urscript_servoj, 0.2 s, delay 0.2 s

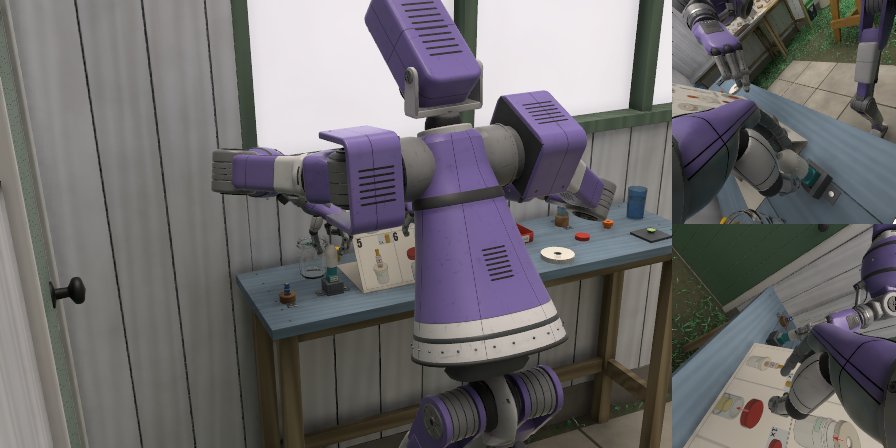R joints 46 54 -35 128 66 -62 -46, 420 -125 150, 43 -1 -90, 2 100 0, 18, tips 15 23 124, 15 70 125, 6 43 74, -10 40 66. L joints 104 34 -103 78 127 -64 -84, 479 81 117, 0 0 -100, 41 91 0, 37, tips 15 -21 124, 24 -73 126, 6 -73 125, -10 -40 66. Torso joints 471. Base. Camera -1179 708 863, 87 -34 -36, -37 -93 -3
servoj([0.7944, 0.9366, -0.6056, 2.2326, 1.1478, -1.0859, -0.8004]) # right
rq_move(206) # right
set_thumb([0.015, 0.023, 0.124]) # right
set_index([0.015, 0.070, 0.125]) # right
set_middle([0.006, 0.043, 0.074]) # right
set_ring([-0.010, 0.040, 0.066]) # right
servoj([1.8168, 0.5968, -1.7957, 1.3687, 2.2113, -1.1097, -1.4727]) # left
rq_move(156) # left
set_thumb([0.015, -0.021, 0.124]) # left
set_index([0.024, -0.073, 0.126]) # left
set_middle([0.006, -0.073, 0.125]) # left
set_ring([-0.010, -0.040, 0.066]) # left
set_torso([0.471])
set_base([0.000, 0.000, 0.0000])

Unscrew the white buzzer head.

servoj([0.7919, 0.9359, -0.6071, 2.2308, 1.1470, -1.0837, -0.8019]) # right
rq_move(207) # right
set_thumb([0.015, 0.024, 0.125]) # right
servoj([1.8014, 0.3017, -1.7904, 1.0016, 2.1464, -1.6384, -2.1702]) # left
rq_move(176) # left
set_thumb([0.015, -0.026, 0.124]) # left
set_index([0.024, -0.068, 0.126]) # left
set_middle([0.006, -0.068, 0.125]) # left
set_base([0.000, 0.000, 0.0001])
